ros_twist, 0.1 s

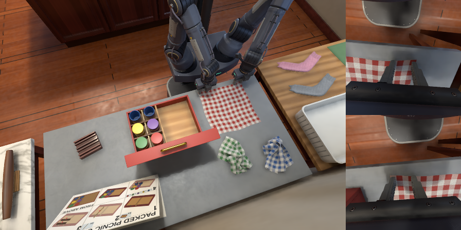R 306 -106 817, 0 0 -100, 0 100 0, 34. L 310 117 817, 0 0 -100, -1 100 0, 34. Base. Camera 759 -421 1730, -37 10 -93, 29 96 -2

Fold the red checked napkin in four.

right_twist: {linear: {x: 0.000, y: -0.003, z: -0.006}, angular: {x: 0.00, y: 0.00, z: 0.00}}
right_gripper: {position: 0.034}
left_twist: {linear: {x: 0.000, y: 0.000, z: 0.000}, angular: {x: 0.00, y: 0.00, z: 0.00}}
left_gripper: {position: 0.034}
cmd_vel: {linear: {x: 0.000, y: 0.000}, angular: {z: 0.00}}
